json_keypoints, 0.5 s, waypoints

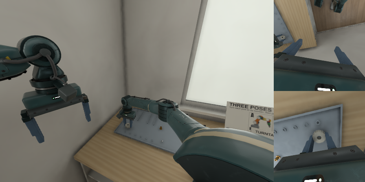R 575 -409 38, 0 0 -100, 90 44 0, 38. L 412 -65 356, 0 0 -100, 0 100 0, 110. Base. Camera 98 -62 575, 68 -62 -40, -67 -74 0
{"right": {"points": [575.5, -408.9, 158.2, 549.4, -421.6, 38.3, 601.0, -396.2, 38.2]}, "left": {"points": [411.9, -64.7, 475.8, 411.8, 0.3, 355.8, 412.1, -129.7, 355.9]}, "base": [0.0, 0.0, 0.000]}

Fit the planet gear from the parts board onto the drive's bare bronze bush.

{"right": {"points": [576.8, -408.4, 282.8, 553.9, -419.2, 163.0, 598.4, -397.3, 162.7]}, "left": {"points": [411.8, -64.7, 475.9, 411.7, 0.3, 355.9, 411.9, -129.7, 355.9]}, "base": [-0.2, -0.1, 0.000]}
